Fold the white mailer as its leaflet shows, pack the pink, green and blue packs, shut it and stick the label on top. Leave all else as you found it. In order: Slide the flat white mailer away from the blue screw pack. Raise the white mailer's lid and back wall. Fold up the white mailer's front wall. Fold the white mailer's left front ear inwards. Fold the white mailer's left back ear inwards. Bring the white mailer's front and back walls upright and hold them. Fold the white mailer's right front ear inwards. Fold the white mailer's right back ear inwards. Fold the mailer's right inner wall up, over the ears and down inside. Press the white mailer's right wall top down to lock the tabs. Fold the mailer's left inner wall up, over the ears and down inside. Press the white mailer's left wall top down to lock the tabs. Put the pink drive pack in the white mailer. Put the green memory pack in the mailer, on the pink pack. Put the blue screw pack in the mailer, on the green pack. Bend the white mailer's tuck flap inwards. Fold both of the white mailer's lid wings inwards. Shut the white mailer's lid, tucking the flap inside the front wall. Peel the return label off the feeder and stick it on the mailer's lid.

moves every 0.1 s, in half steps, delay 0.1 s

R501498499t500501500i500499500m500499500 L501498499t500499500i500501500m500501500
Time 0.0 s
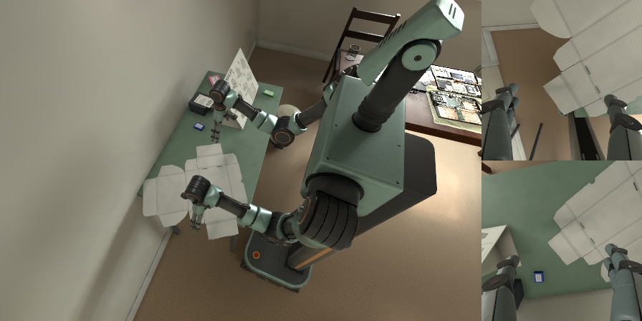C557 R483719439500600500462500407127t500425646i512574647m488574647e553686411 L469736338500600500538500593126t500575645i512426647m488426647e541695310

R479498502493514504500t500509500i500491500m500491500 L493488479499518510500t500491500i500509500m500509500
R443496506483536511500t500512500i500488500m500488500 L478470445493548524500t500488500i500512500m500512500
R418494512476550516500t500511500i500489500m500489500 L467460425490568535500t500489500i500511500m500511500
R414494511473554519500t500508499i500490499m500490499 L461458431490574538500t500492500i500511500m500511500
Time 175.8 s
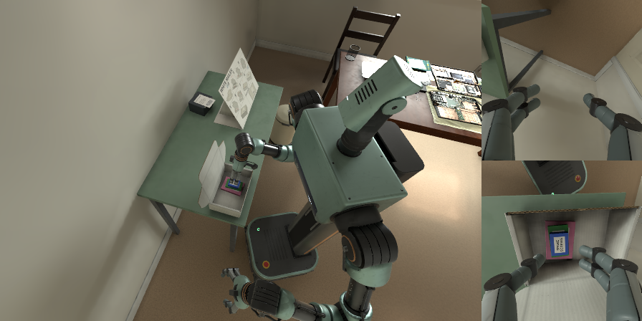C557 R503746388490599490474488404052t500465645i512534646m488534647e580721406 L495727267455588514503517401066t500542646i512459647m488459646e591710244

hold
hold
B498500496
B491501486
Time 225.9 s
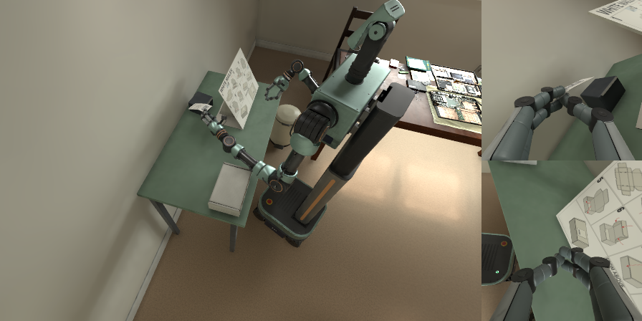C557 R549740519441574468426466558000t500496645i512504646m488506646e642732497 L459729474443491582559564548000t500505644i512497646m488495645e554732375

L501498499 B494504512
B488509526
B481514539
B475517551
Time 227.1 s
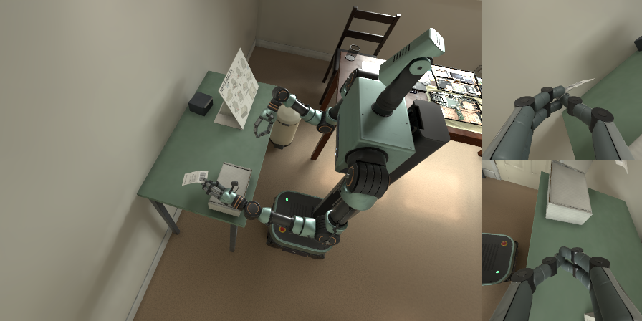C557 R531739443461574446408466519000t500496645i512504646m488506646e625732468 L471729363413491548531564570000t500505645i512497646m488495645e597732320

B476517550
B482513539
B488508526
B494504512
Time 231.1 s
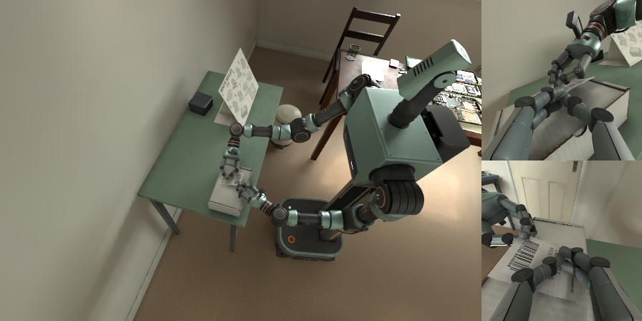C557 R492751389485547413402485509000t500496645i512504646m488506646e581716438 L508750377428509569568530567000t500505644i512497646m488494645e629733332

R503516500
R504522501t500509495i500492496m500494497 L501498499
R504530501t500516491i500486493m500488495
R504532501t500519489i500484492m500486494 Lt500497499i500504498m500501500
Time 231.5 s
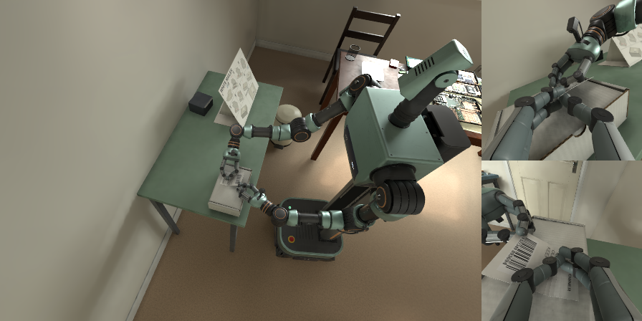C557 R492752389484546412402483509000t500497644i512503646m488505645e580716439 L508749377428509569568530567000t500505644i512497647m488494645e629733332

Lt500496498i500505497m500502499
Lt500495498i500506497m500503499
Lt500494497i500507497m500503499
L499498499t500497498i500504498m500501499
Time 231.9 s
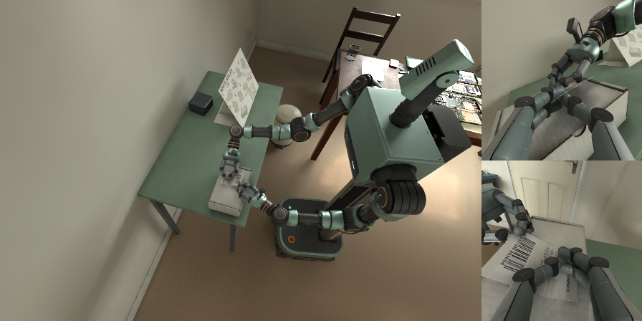C557 R492752388483545412402483510000t500499643i512502646m488503644e580715439 L508749377428509569568530567000t500505644i512497646m488495645e628733332

Rt500511494i500490495m500492497 L496498496t500499500i500501500m500499500
Rt500504498i500495498m500497500 L493496493t500501500i500499500
Rt500498500i500500501m500502502 L490496490t500502500i500497500m500497500
Rt500502499i500497499m500499501 L491498489t500503499i500496499m500496500
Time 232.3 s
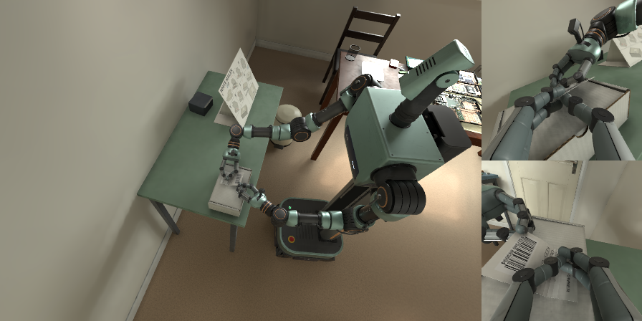C557 R492752389483545412402483510000t500498644i512503646m488504644e580715439 L508749376428509569568530567000t500507645i512496647m488494645e628733331

Rt500511494i500491495m500493498 L503500486t500503499i500495500m500495500
Rt500519489i500484491m500487494 L517500480t500508499i500488500m500490501
Ri500485492m500488495 L532496470t500507499m500492502
L544492459
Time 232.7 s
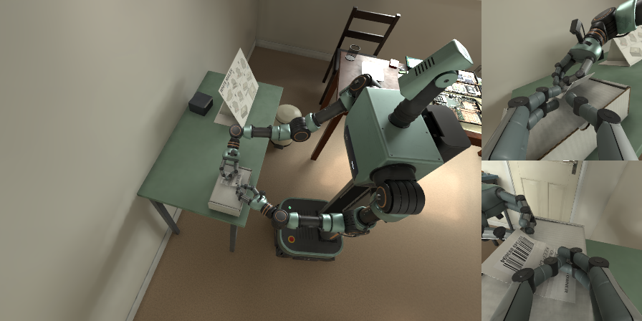C557 R491752388484545412402483509000t500499643i512502645m488502643e580715439 L509749373428509568568530567010t500515645i512488646m488487645e629733329

Rt500516491 L534486452t500502501
L521478445m500499500
L515474442t500499500m500499500
Rt500510494i500491495m500493497 L514474443
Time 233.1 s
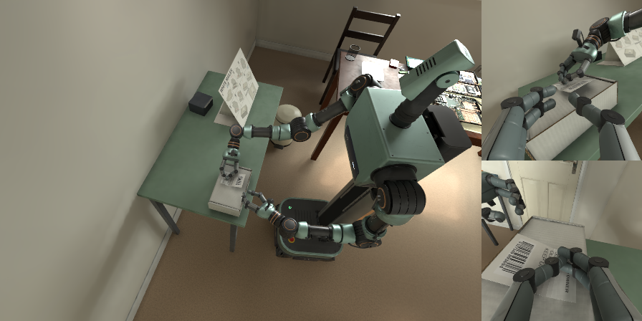C557 R492752388483545412402483510000t500500643i512502645m488503644e580715439 L516745362428509569568530567018t500519646i512483646m488484647e636733317

Rt500503498i500496498m500498500 L508484466
Rt500497500i500501500m500503502
Rt500498500
Rt500499500
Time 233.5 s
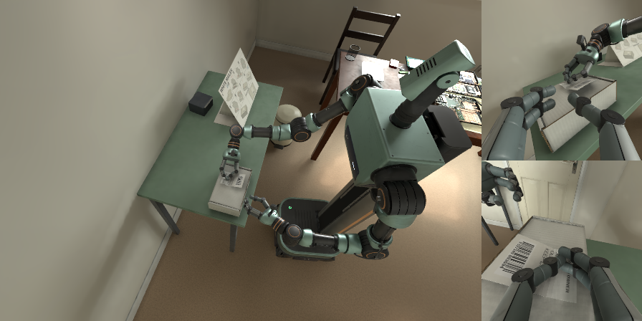C557 R492752388483545412402483509000t500497644i512503646m488504643e580715439 L518742356428509569568530567018t500518645i512483646m488483647e638731307

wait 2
Rt500499500 L494502500
L492504500
hold
Ri500501500 L496502501
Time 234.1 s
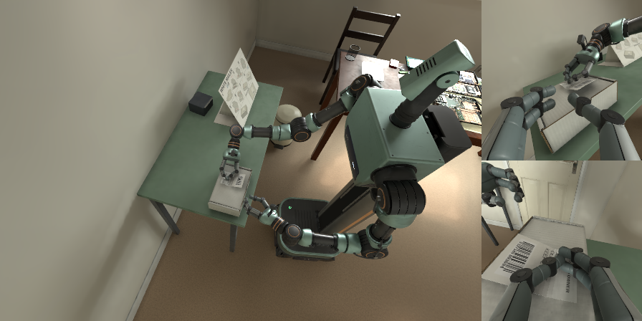C557 R492752388484545412402483509000t500496643i512503646m488504643e580715439 L517742356428509569568530567018t500518645i512483646m488483647e638731307

hold
hold
L463506483497506486500
Rm500503502 L426510467494512472500
Rm500502502 L411510457493514468500
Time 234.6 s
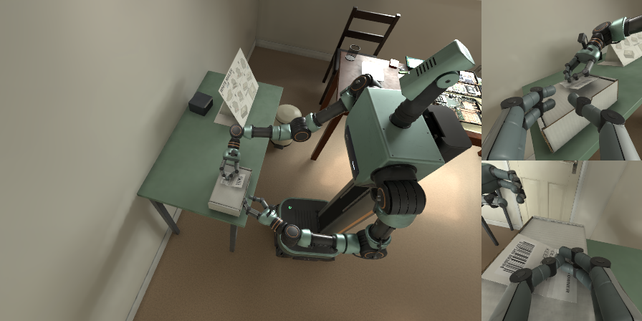C557 R492752388484545412402483509000t500496643i512504646m488505644e580715439 L515743355429512570570528566018t500518645i512483646m488483647e634731305

L413512457494514466500
L415510458494516466500
L419512462494514469500
L419524471493512473500
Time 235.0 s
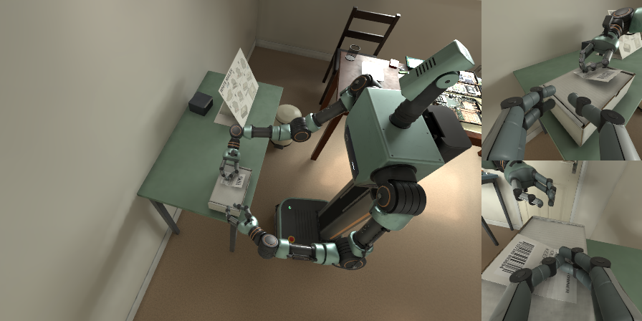C557 R492752388484545412402483509000t500496643i512504646m488504643e580716439 L497746346443531576582512556018t500518645i512483646m488483647e609728297

L422540485494510477500
L436560508497506486500
L452572523
L473560536
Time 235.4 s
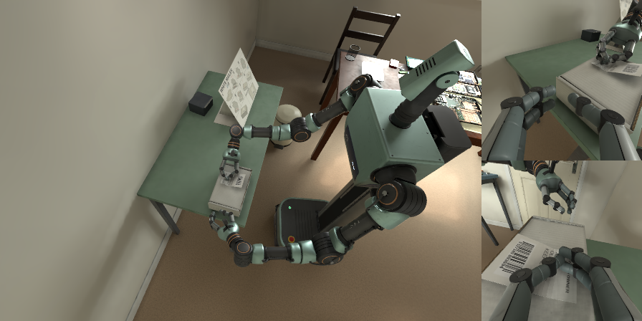C557 R492752388484545412402483509000t500496643i512504646m488504643e580716439 L481754342455541579587500549018t500518645i512483646m488483647e586722302

Rt500499500 L490534535
R507530501 L497514523
R504530499 L500506508
R503530494 L499502504499500499500t500503501
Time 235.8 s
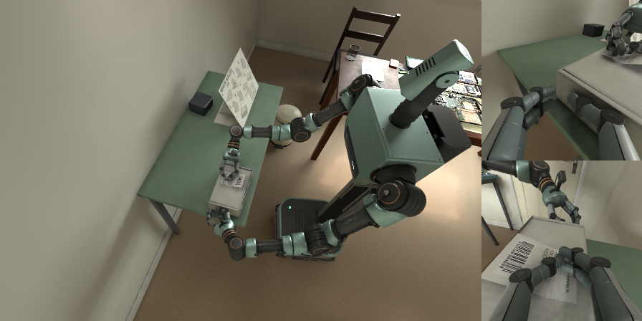C557 R492752388484545412402483509000t500496643i512504646m488504643e580716438 L478762348455542579587500549016t500516645i512483646m488483647e581721308

R503530491
R506530489m500505504 Lt500504502
R507530487 Lt500505502
R507530487501498496500
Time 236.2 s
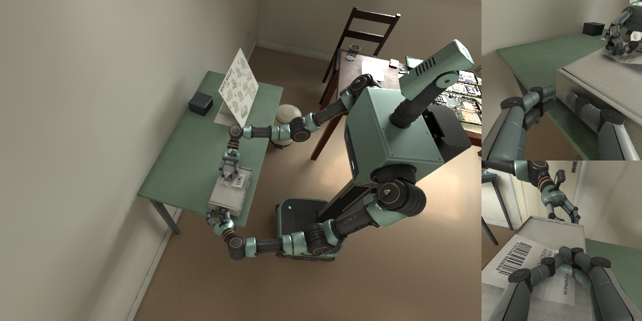C557 R491752388483546413402483510000t500495643i512504646m488502641e579715438 L478762348455542579587500549016t500515644i512483646m488483647e581721308

Ri500499500 Lt500506502
Lt500506502
Lt500507502
hold
R507530490 Lt500508502
R507528487
